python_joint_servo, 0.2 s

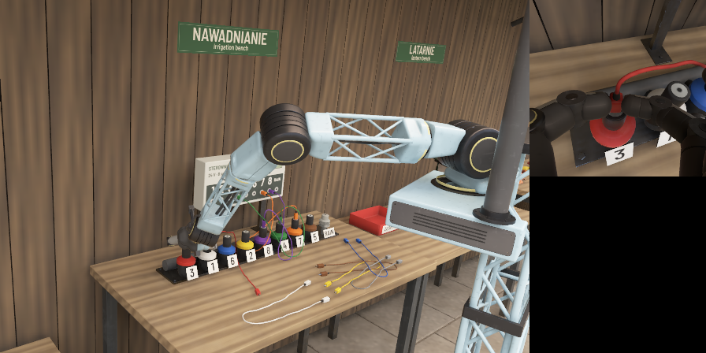R joints -49 84 -35 82 -79 25 -114, 893 158 139, 71 -50 -49, -56 -83 3, 9, tips 0 -18 158, 30 95 176, 0 14 160, -30 95 176. Torso joints 776. Camera -219 1374 868, 53 -80 -28, -82 -57 8
arm.servo_j([-0.851, 1.468, -0.609, 1.434, -1.372, 0.445, -1.988])
arm.gripper.move(0.009)
arm.move_thumb(0.000, -0.018, 0.158)
arm.move_index(0.030, 0.095, 0.176)
arm.move_middle(0.000, 0.014, 0.160)
arm.move_ring(-0.030, 0.095, 0.176)
torso.move(0.776)

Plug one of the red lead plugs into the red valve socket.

arm.servo_j([-0.853, 1.477, -0.613, 1.428, -1.373, 0.451, -1.980])
arm.gripper.move(0.010)
arm.move_thumb(0.000, -0.019, 0.157)
arm.move_middle(0.000, 0.014, 0.159)
arm.move_ring(-0.030, 0.096, 0.176)
